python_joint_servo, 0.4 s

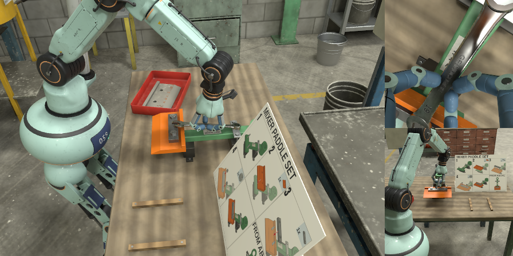R joints 7 32 90 8 62 62, 481 -29 93, -19 13 -97, 26 -95 -18, 15, tips 0 -20 133, 9 9 130, -10 9 130. Torso joints 274. Base. Camera 683 -879 783, -22 75 -62, 97 24 -4
arm.servo_j([0.115, 0.559, 1.576, 0.143, 1.078, 1.089])
arm.gripper.move(0.015)
arm.move_thumb(0.000, -0.020, 0.133)
arm.move_index(0.009, 0.009, 0.130)
arm.move_middle(-0.010, 0.009, 0.130)
torso.move(0.274)
base.move(0.000, 0.000, 0.000)

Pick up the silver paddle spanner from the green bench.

arm.servo_j([0.114, 0.559, 1.578, 0.141, 1.075, 1.091])
arm.gripper.move(0.046)
arm.move_thumb(0.000, -0.031, 0.133)
arm.move_index(0.028, 0.016, 0.133)
arm.move_middle(-0.028, 0.015, 0.133)
